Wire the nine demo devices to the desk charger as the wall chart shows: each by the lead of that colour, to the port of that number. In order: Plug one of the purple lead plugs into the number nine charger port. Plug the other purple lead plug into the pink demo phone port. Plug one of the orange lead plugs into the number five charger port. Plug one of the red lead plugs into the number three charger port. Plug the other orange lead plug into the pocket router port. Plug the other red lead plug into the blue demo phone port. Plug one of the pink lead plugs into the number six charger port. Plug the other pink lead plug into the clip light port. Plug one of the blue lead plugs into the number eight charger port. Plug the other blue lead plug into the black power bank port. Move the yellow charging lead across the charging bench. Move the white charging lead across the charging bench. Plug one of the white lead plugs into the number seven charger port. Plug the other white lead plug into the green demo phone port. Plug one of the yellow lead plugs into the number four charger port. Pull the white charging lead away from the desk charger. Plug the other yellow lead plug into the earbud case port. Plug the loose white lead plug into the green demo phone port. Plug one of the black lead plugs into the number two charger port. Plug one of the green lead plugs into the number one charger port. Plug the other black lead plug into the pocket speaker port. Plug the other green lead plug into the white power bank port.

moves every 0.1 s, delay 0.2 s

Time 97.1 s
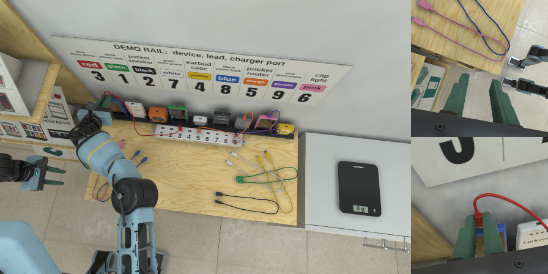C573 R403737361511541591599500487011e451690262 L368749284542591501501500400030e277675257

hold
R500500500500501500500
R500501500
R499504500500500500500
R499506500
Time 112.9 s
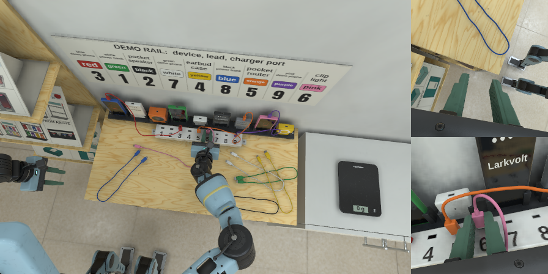C573 R502772337512542590599499487015e521708228 L368749284542591501501500400030e277675257

hold
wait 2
R500510501
R500511501
R500512501
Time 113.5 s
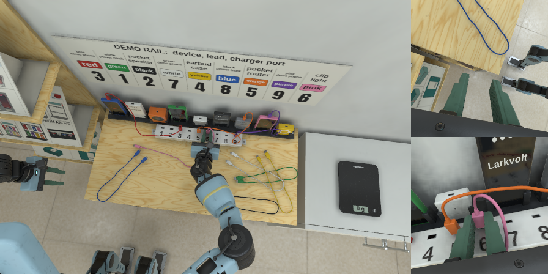C573 R502772337512542590599499487015e521708228 L368749284542591501501500400030e277675257

R500509501
R500510501
R500512501
hold
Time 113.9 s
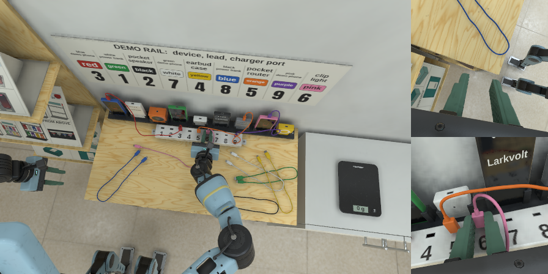C573 R502773337512542590599499487015e521709228 L368749284542591501501500400030e277675257

R500513501
hold
hold
R501504501498500500500
R500505501497499500500
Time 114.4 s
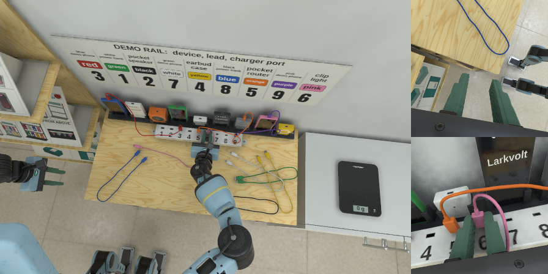C573 R502773337512541590599499487015e521709228 L368749284542591501501500400030e277675257

R500503501
R500500501
R500499501
hold
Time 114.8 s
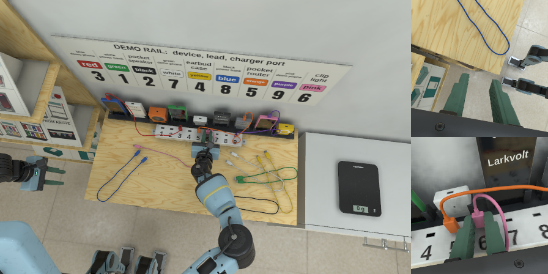C573 R502773337511543590599499488015e521708228 L368749284542591501501500400030e277675257

hold
R500499501500500500512
hold
hold
hold
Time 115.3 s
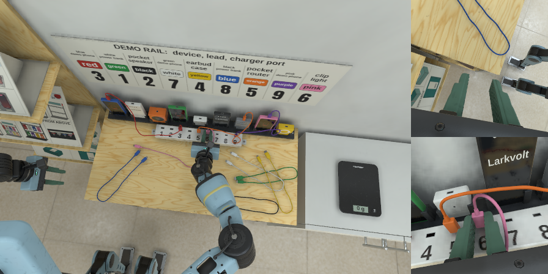C573 R502773337511544589599499488017e521707228 L368749284542591501501500400030e277675257

hold
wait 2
R499497487
R496492473500501501500
R493487462497505504500
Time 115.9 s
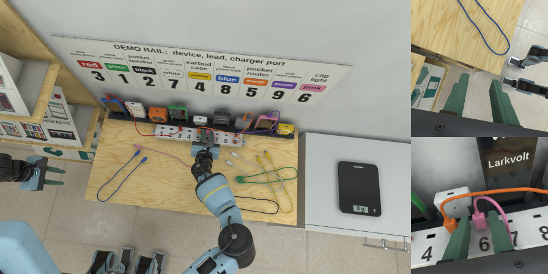C573 R502773337511543589599499488027e521707228 L368749284542591501501500400030e277675257

R489486458494508509500
R484485462491513514500
R479485468487517518500
R472485475485519520500e497480507
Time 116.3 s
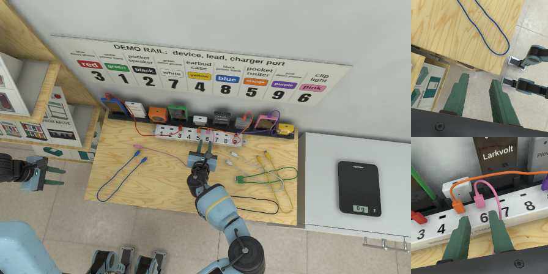C573 R498767320515550585597508479027e529701217 L368749284542591501501500400030e277675257

R467487480485520521500e492482515
R463490488485519520500
R459494496485519520500
R458498504485520521500
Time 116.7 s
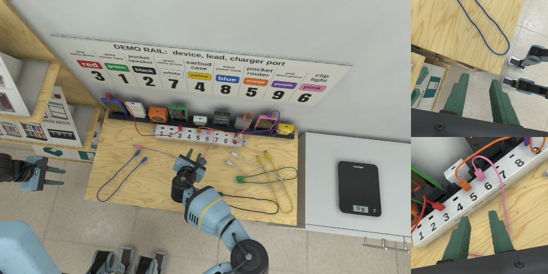C573 R487761310518568571584527453027e528695220 L368749284542591501501500400030e277675257

R458502509485520521500
R458503511486519520500
R459502512486519520500e472502528
R459502512486519520500e473504525
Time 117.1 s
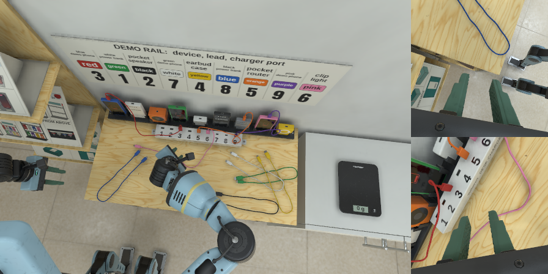C573 R469760311511587549555536425027e518693233 L368749284542591501501500400030e277675257

R458502513486519520500e473509522
R458503512486519521500e473513521
R458502513487519521500e474513518
R460510512486518520500
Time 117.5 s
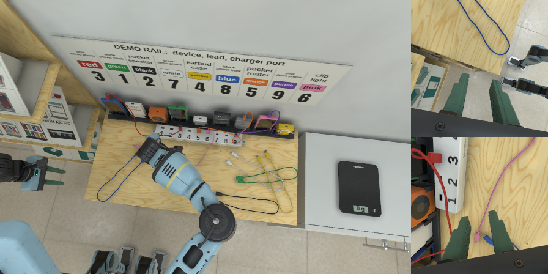C573 R451761316493596528520529406027e506696245 L368749284542591501501500400030e277675257

R463514512487518519500
R473522508489516516500
R484525505492512513500
R492524502496506507500
